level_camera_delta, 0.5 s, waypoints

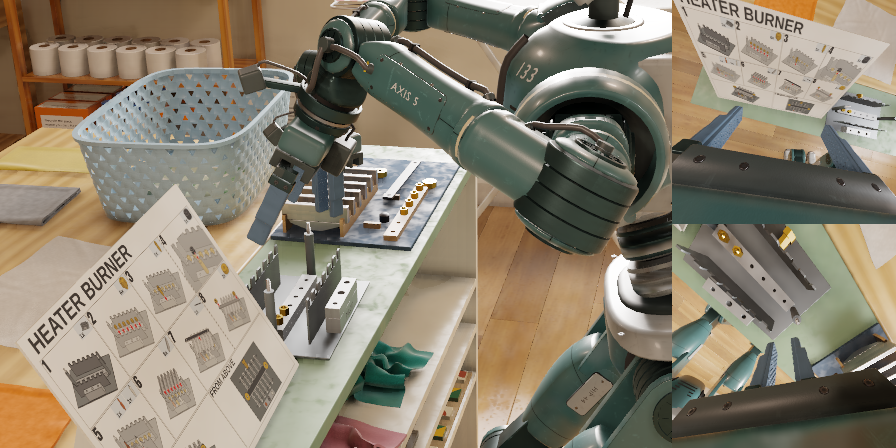R -46 654 1570, -1 100 -1, -69 0 72, 21. L -92 477 1140, -46 88 11, 25 1 97, 110. Base. Camera 792, -2 40 92, 100 5 0

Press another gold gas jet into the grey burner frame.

R595527678501502499500 L500500500500500500500
